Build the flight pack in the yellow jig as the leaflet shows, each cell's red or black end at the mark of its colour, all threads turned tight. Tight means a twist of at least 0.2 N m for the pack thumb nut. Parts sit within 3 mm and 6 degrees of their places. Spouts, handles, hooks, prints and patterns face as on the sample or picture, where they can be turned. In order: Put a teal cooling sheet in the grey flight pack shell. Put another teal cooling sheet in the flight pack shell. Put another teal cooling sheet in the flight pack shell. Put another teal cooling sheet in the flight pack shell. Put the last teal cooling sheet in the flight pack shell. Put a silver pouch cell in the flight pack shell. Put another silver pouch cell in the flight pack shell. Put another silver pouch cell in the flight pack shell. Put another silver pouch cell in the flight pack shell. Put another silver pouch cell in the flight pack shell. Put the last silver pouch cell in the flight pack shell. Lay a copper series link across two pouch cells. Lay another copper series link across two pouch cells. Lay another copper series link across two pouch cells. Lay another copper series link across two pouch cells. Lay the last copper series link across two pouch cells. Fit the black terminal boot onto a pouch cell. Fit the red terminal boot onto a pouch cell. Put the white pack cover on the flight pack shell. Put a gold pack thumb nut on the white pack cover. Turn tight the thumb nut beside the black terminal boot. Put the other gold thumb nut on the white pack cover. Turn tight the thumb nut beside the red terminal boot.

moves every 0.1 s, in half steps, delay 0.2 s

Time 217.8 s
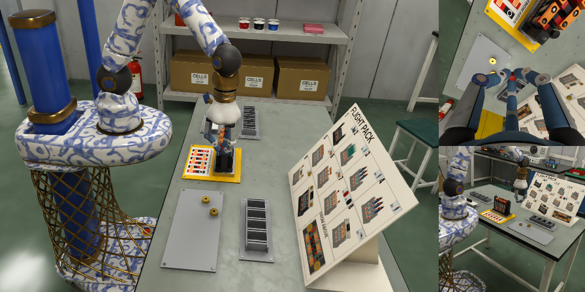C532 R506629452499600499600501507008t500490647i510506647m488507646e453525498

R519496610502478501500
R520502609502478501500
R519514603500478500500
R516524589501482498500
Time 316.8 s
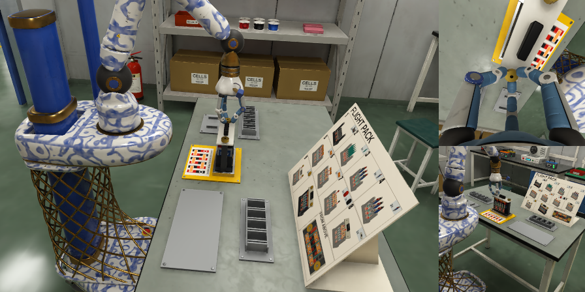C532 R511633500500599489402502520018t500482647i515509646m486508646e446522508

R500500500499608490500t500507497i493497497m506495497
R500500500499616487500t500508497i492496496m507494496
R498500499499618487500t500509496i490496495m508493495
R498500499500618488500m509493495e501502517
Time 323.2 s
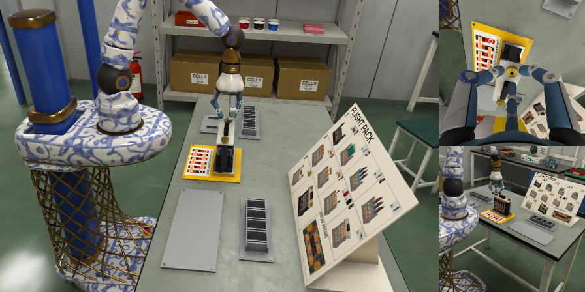C532 R511630500499599490598499478030t500477646i520512646m480512646e445523519

R500500500501382513500
R500500500501382513500
R500500500502382511500e498500492
R500500500502384511500
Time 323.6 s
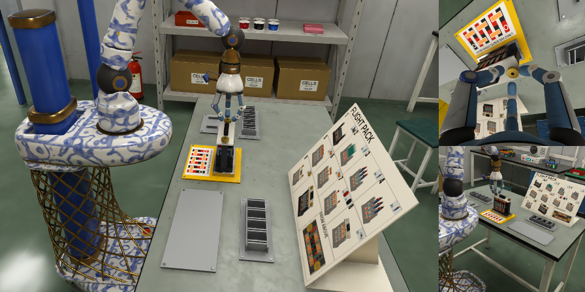C532 R511630500499599489581507559030t500477646i520512646m480512646e445523515

R500500500500384512500
R500500500500382512500
R500500500501382513500
R500498500501382513500
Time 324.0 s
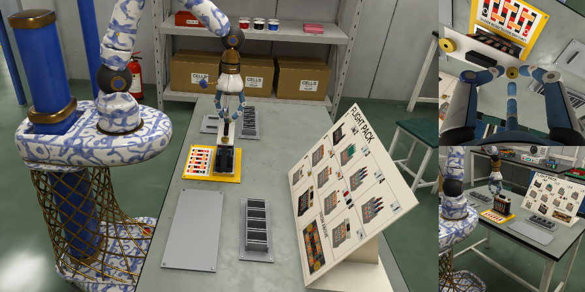C532 R511630500499599489509511599030t500477646i520512646m480512646e445523513

R500498500501384513500
R500500500502386511500
R500500500501400510500
R500500500500420507500
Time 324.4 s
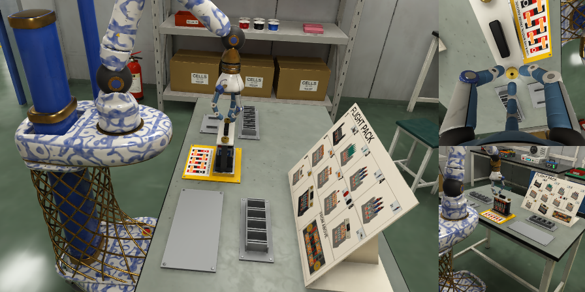C532 R511630500499599489430507571030t500477646i520512646m480512646e445522510

R499510502501454506500
R498518499t500502500i498499500m501499500
R500514500500498500500t500504500i496498500m506496500
R500504500t500504500m507495500
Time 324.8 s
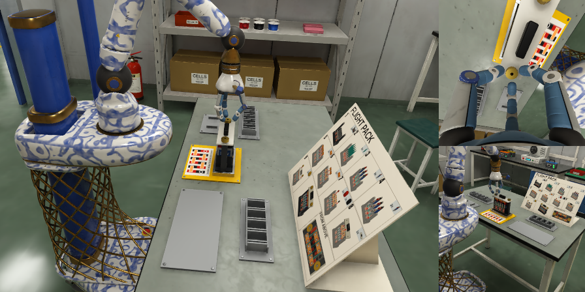C532 R511631500499599489402501522030t500477646i520512646m480512646e445522509

Rt500504500i496498500m503498500
Rt500504500i496498500m501500500
Rt500499500i496498500m499501500
Rt500502499i498498499m504498499
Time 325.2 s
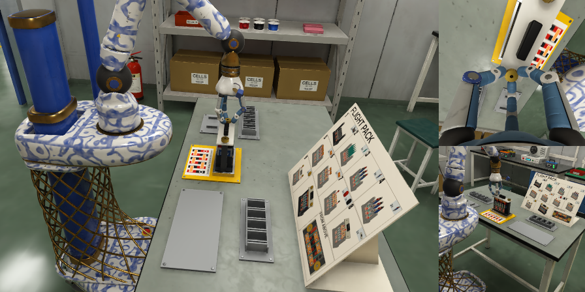C532 R511633500499599489402501521021t500481647i516510647m484509647e446523509

Rt500505497i494496496m508495496
R500500500500504500500t500505498i495496497m507496497
R500500500499530497500t500505498i494496497m507496497e501500510
R500500500500558493500t500505498i493496497m507496497
R500500500499586490500t500506498i492496496m508495496
R501500498499604490500i491497496
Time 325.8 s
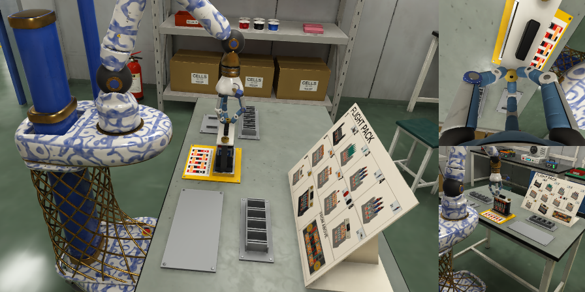C532 R511633500499599489404502529019t500481646i515508646m485509646e446523510

R501500498498612489500t500507497i490497495m508493495
R500500500498612489500t500507497i489496495m509493495
R500500500499612487500t500507497
R501500498499612487500
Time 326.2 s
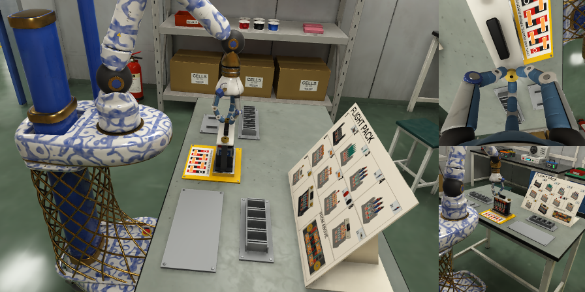C532 R511633500499599489446509584018t500482646i515508646m486509646e446523512

R498498499500612488500e500502519
R498498499500612488500
R500500500498612489500
R500500500498612489500
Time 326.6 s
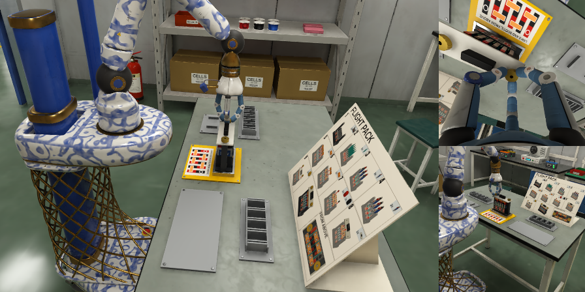C532 R511633501499599490524510596018t500482646i514508646m486509646e446523514

R500500500498612489500i491497496m510492495
R498500499499612487500
R498500499499614487500
R498500499500614488500e500506526
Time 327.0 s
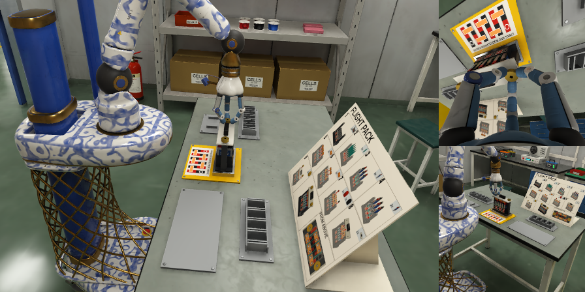C532 R511633501499599489587506548018t500482646i514508645m485509646e446524518

R500500500500612488500
R500498500498612489500
R500498500498612489500m511492493
R500500500499612487500
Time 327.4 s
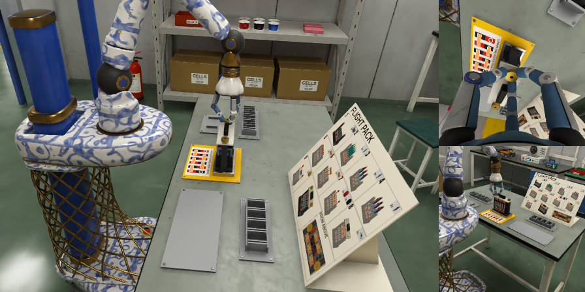C532 R511633501499600490595498468018t500483646i514509645m485509647e446525523

R500500500499612487500e503514543
R500498500498612489500
R500500500498612489500
R500500500499612487500
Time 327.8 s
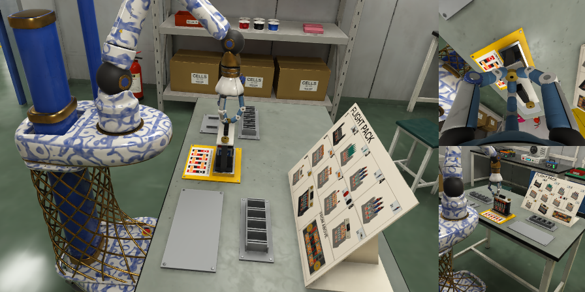C532 R511633501499599490551492414018t500483646i514509646m485509647e447527530

R500498500499612487500
R500500500498612489500e509536559
R500500500498612489500
R500500500499612487500
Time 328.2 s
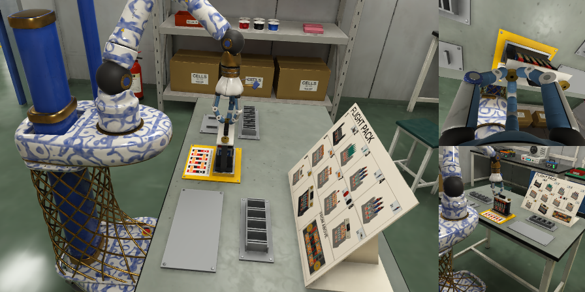C532 R511633501499600490462490408018t500483646i515509646m486509646e448532540

R501500498499612487500
R501500498499610490500
R500500500498596492500
R500500500498576492500
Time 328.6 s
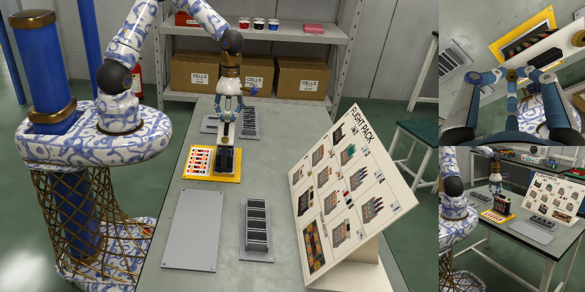C532 R511633501499599490406496465018t500483646i515509646m486509646e451540551

R500500500499544494500
hold
hold
R499500497500500500500
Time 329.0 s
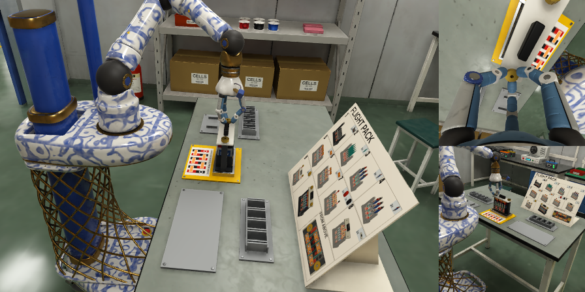C532 R511633501499599490402501520018t500482646i515509646m486509646e453547558

R499500497500502500500
R501498498500514500500i490497496m511493495
R500498500499524497500
R500500500499524497500
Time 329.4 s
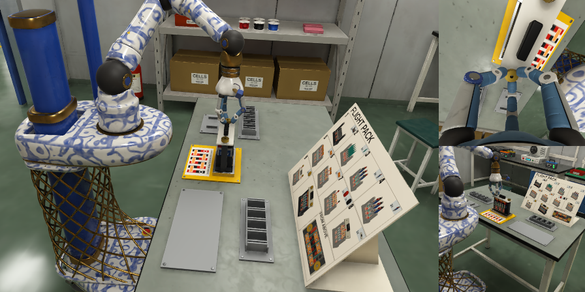C532 R511633501499599490403501522018t500482646i515509646m486509646e453547558

R498500499501518498500
R499500497500510500500
hold
hold
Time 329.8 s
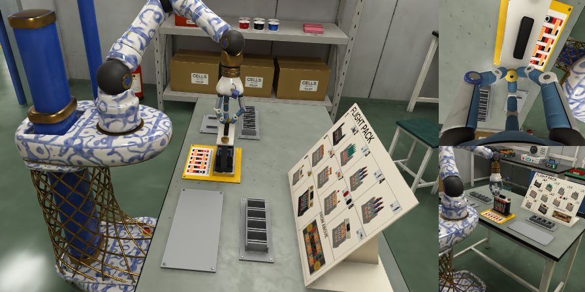C532 R511633501499600490407503537018t500482646i515509646m486509646e454549560

R498500499499516497500
R498500499499530497500e505518515
R500500500499528497500
R501500498499518497500
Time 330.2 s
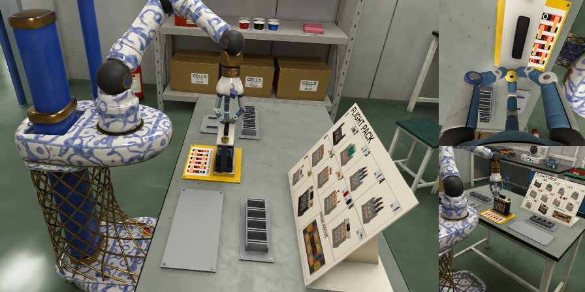C532 R511633501499600490410504544018t500482646i515509646m486509646e454550560

hold
R498500499500504500500
Rt501507497i489498496m510493494
hold
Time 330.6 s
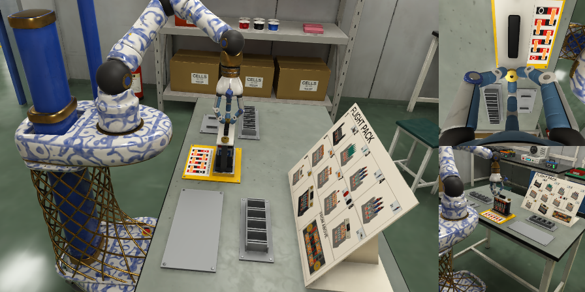C532 R511633501499599490416505554018t500482646i515509646m486509646e455552562

Rt501505498i492499497m508494496
Rt500502499i498499499m503498499
Rt500499500i501500500m500501500
Rt500499500i502500500m499501500
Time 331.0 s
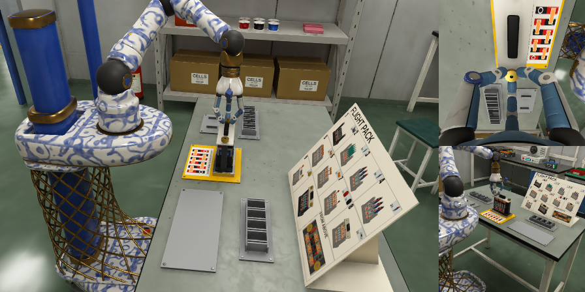C532 R511633501499600490416505555020t500481646i515509647m485509646e455553562

Rt500498500i502501500m499501500
Rt500498500i502502500m498501500
Rt500497500i503502500m497502500
Rt500498500
Ri502501500m497501500
Ri502501500
Rt500499500
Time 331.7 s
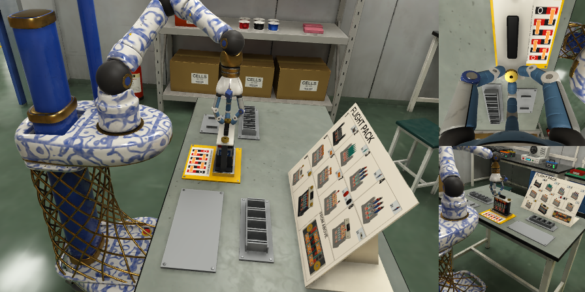C532 R511633501499600490416505555026t500478646i518510647m483511646e455553562

Rm499500500
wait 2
R500488500
R500478500500494500500
R502482501501468503500
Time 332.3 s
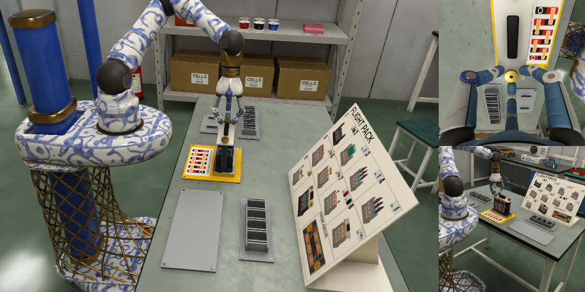C532 R511633501499599490416505555030t500477646i520512647m480512647e455553562

R501494498500438507500
R501500498501410510500
R500500500500390512500
R500498500501384513500
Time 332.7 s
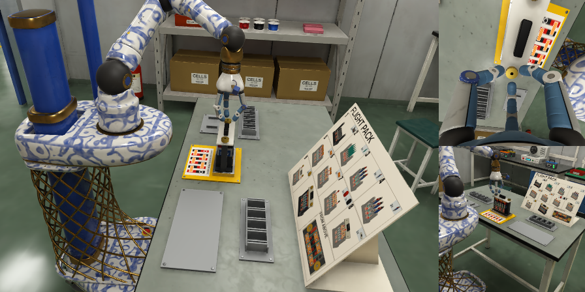C532 R511630501499599490404502527030t500477646i520512647m480512647e453549560

R499498502501382513500
R500500500501382513500
R498500499501380513500
R500500500502382511500
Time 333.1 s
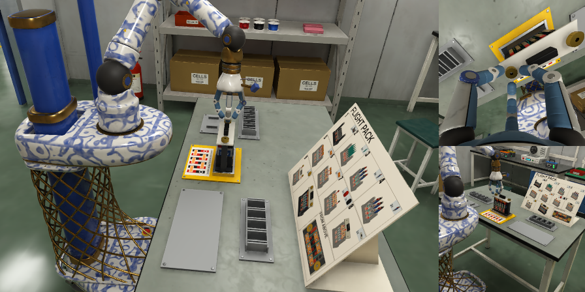C532 R511630501499599490416493445030t500477646i520512647m480512647e449538549

R500498500502382511500
R500498500501382513500e491474448
R500500500501382513500
R500500500501382513500
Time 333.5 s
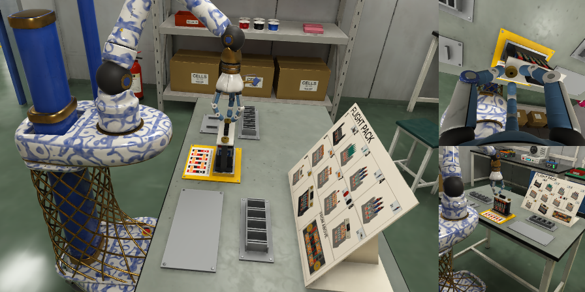C532 R511630501499599490488490401031t500477646i520512647m480512647e447530537

R498500499501382513500
R500500500501382513500
R500500500501382513500e498490470
R500498500501382513500
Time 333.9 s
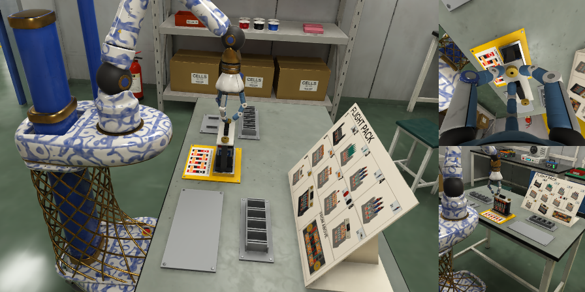C532 R511630501499599489568493427031t500477646i520512647m480512647e445526527

R500500500501380513500
R500500500501380513500
R498500499501382513500
R500500500501382513500
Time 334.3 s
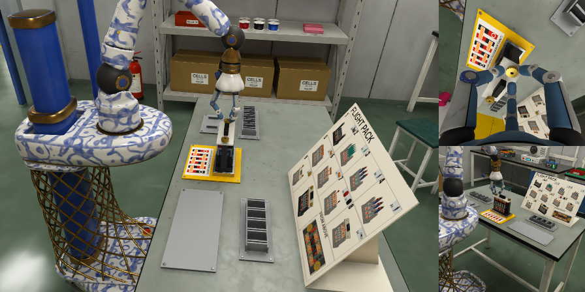C532 R511630500499599489600501505031t500477646i520512647m480512647e445524520

R500500500501382513500e500498488
R500500500501382513500
R500500500501382513500
R500500500501382513500
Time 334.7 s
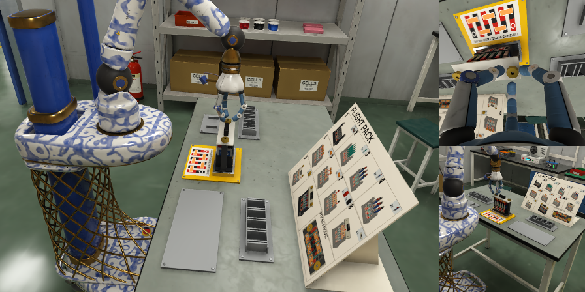C532 R511630500499599489570508571031t500477646i520512647m480512647e445523516

R500498500501380513500
R500498500501382513500
R500500500501382513500
R500500500501382513500e499500494
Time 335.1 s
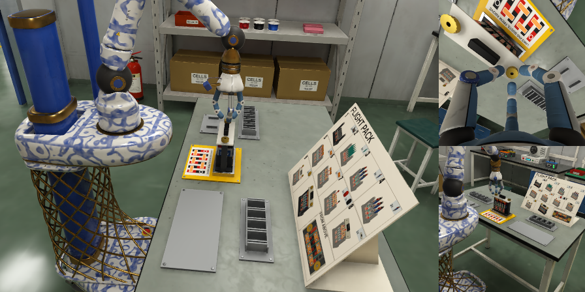C532 R511630500499599489480510597031t500477646i520512647m480512647e445522513

R500500500502384511500
R500500500501398510500
R498500499500418507500
R500510500501452506500
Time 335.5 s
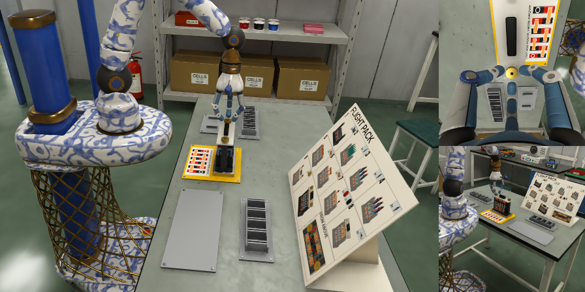C532 R511630500499599489413504550031t500477646i520512647m480512647e445522511

R500518500501482503500t500502500i498499500m502499500
R500516500t500504500i496498500m504498500
Rt500504500
Rt500504500i496498500m504498500
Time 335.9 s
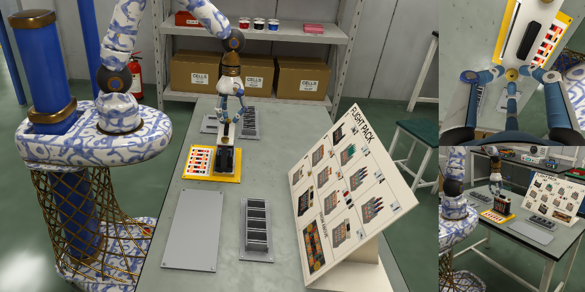C532 R511633500499599489402501522029t500477646i520511647m481511647e446523510

Rt500504500i496497500m504497500
Rt500499500i496497500m504497500
Rt500502499i497498498m503498498
Rt500506497i493496496m507496496
Rt500510496i490495494m510495494
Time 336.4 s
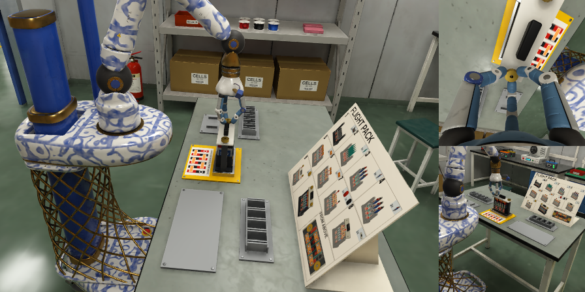C532 R511633500499599489403501523020t500480647i516509647m485509647e446523510

hold
R500498500500504500500
R500498500501530496500m509494495
R500500500500562493500
R500498500499590490500t500507497
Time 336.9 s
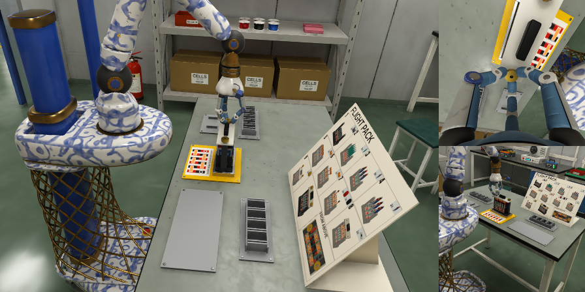C532 R511633500499599489403501523018t500482646i515508646m486509646e446523510

R500498500498606489500
R500500500498614489500e501502520
R500500500499616487500
R500498500499618487500
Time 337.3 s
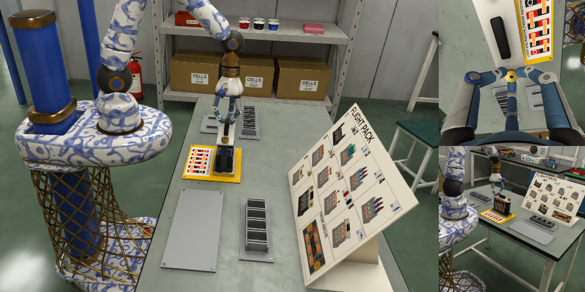C532 R511633500499599489432508573018t500482646i515508646m486509646e446523512

R501498498499618487500
R500498500500618488500
R500498500499618487500
R498498499499618487500e501504524
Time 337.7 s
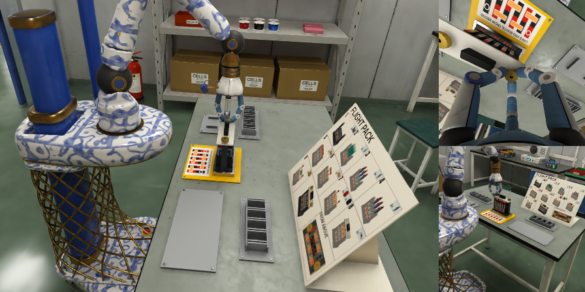C532 R511633500499599489522511597018t500482646i514508646m486509646e446523515

R498498499499616487500
R500498500499616487500
R500498500499618487500t500508496i491497496m508492495
R500498500499618487500m507489494
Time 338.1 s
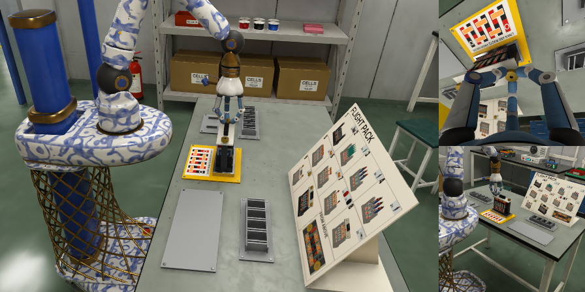C532 R511633501499599490588506547018t500482646i515507645m486510646e446524519

R498498499500618488500i490500497m506487495e502510533
R498498499500618488500
R500500500498616489500i488503497m505486495
R498500499498618489500
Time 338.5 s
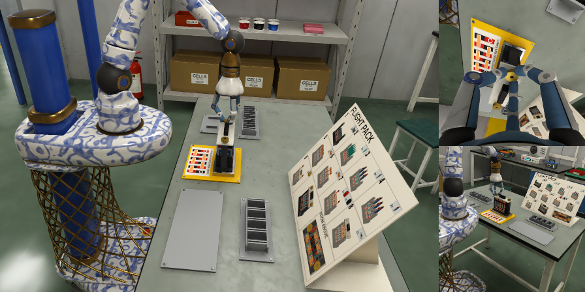C532 R511633501499599490594497465018t500483646i516504645m487512646e447525525

R498500499499618487500i488506497m505484494
R500500500499618487500e505522551
R500500500499618487500i487504495m508487493
R500500500499618487500t500506498i487500495m509491494
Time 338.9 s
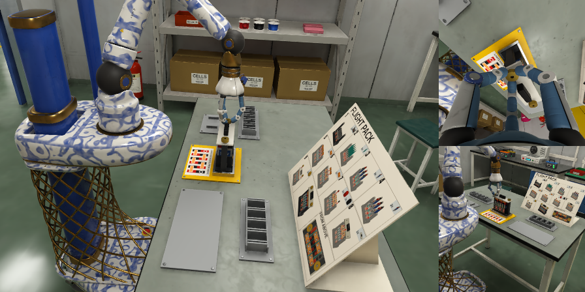C532 R511633501499599490536491407018t500484645i516506646m484508646e448528533

R499500497499618487500t500505498m510495495
R498500499498618489500i487496494m510498496e514544562
R500500500498614489500
R501500498498600489500
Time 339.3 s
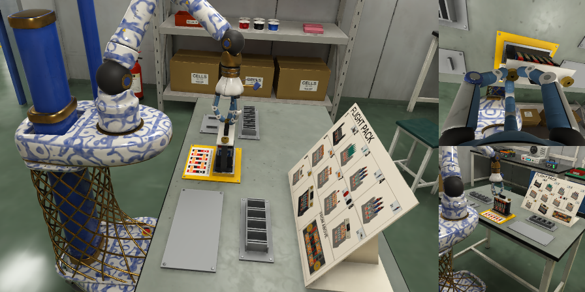C532 R511633501499600490452491413018t500483645i515510647m485505645e449534544

R501500498499580490500
R501500498501548496500
Ri488495494m506491496
hold
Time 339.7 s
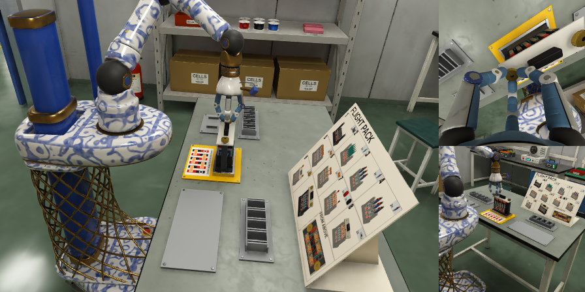C532 R511633501499599490408495460018t500482646i515510646m487509645e451543554

hold
R500500500498514499500
R500500500499526497500
R500500500499526497500
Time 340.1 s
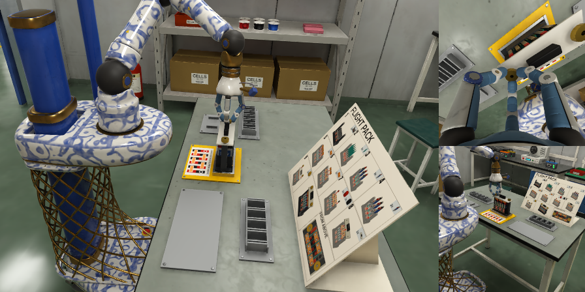C532 R511633501499600490407495464018t500482646i514509646m486509646e452544555

R500500500499518497500
hold
R500500500500504500500
hold
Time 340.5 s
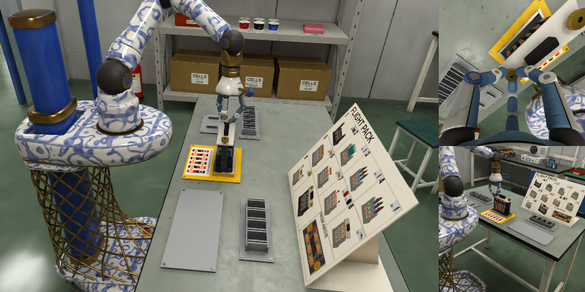C532 R511633501499599490402497479018t500482646i515508646m487509646e453546557

hold
R500500500499516497500i487498495m505490496
R500500500499530497500e506520516
R500500500499528497500
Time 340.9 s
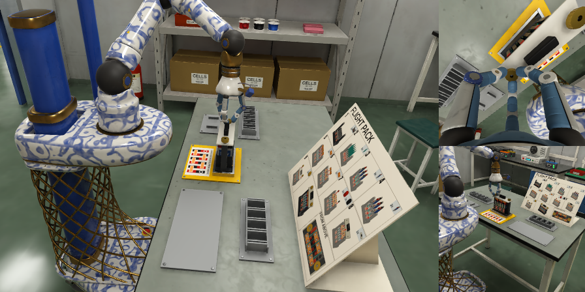C532 R511633501499599490402497481018t500482646i515508646m487509646e453546557

R500500500501520498500
hold
R500500500500504500500i486500494m504489496
hold
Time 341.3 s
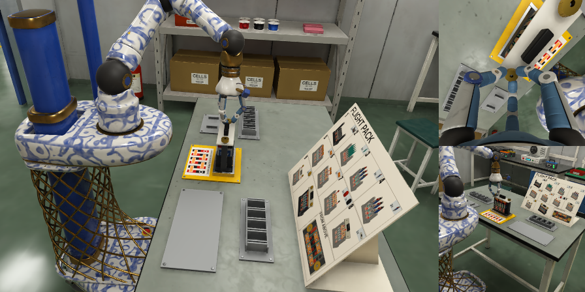C532 R511633501499600490400499498018t500482646i515508646m487509646e454549559

Rt501508496i489497494m504488496
Rt500506497i493497496m503492497
Rt500502499i498499499m501497499
Rt500499500i501500500m500501500
Rt500499500i501501500m499501500
Rt500498500i501501500m498501500
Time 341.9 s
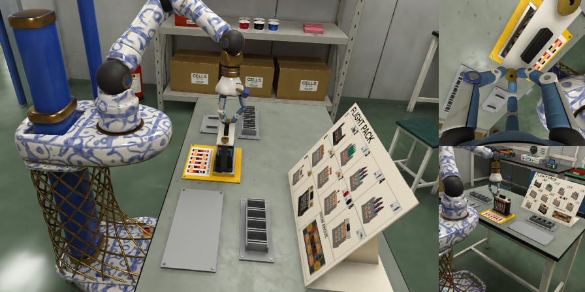C532 R511633501499599490400499499019t500481646i514510646m487510646e454549559

Rt500498500i502501500m497500500
Rt500497500i502502500m497501500
Rt500499500i502501500
Rt500499500i503501500m497501500
Rm497500500
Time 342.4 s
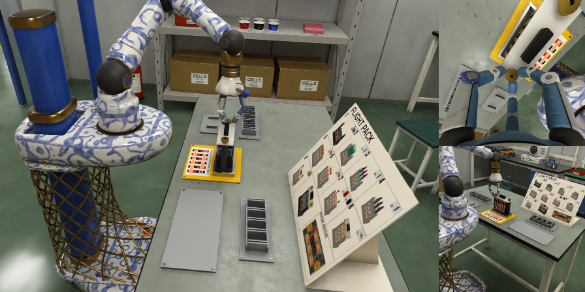C532 R511633501499599490400499499026t500478646i517512646m484511646e454549559

Rm497500501
Ri502500501
hold
R500498500t500499500m499500500
R500490500
R500482500500496500500
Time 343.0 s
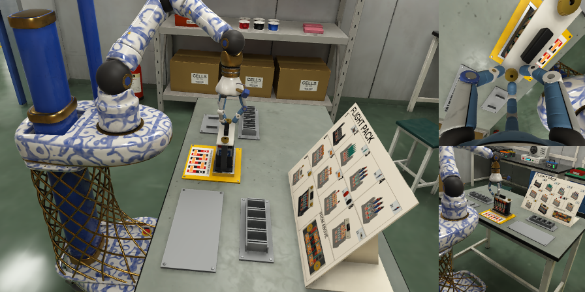C532 R511633501499599490400499499030t500477646i520512647m480512647e454549559

R498484499501474503500
R499494497501448506500
R501500498500424507500
R500500500501410510500
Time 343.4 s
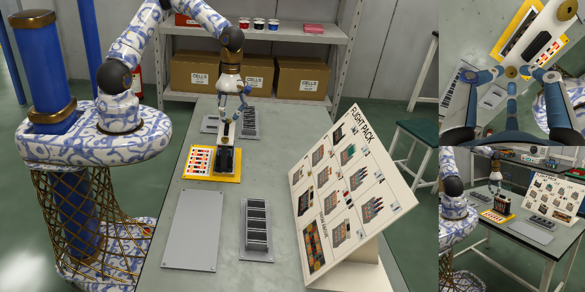C532 R511630501499599490401498486031t500476646i521512647m480512646e452547558

R499500502501402510500
R500500500501400510500
R500500500501400510500
R500498500501400510500
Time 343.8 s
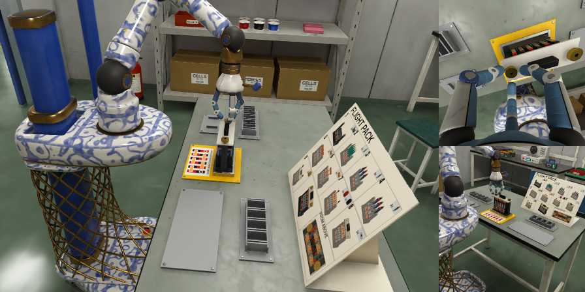C532 R511630501499599490430492429031t500476646i521512647m480512646e450539551

R500498500501400510500
R500500500501404510500e492476457
R500500500501414510500
R500502500503432507500
